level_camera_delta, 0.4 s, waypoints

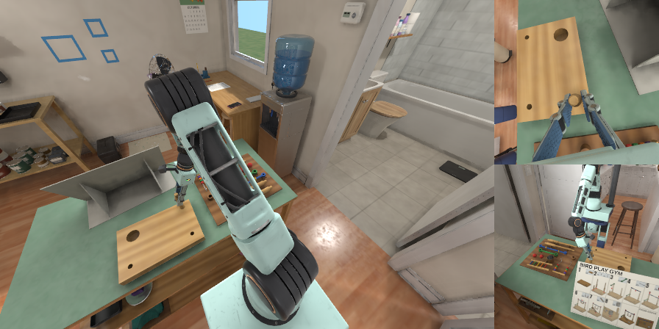R -314 648 425, -33 91 -25, -60 1 80, 22. Base. Camera 751, 0 70 71, 100 0 0

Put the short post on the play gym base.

R500500500500500500519 B500500500
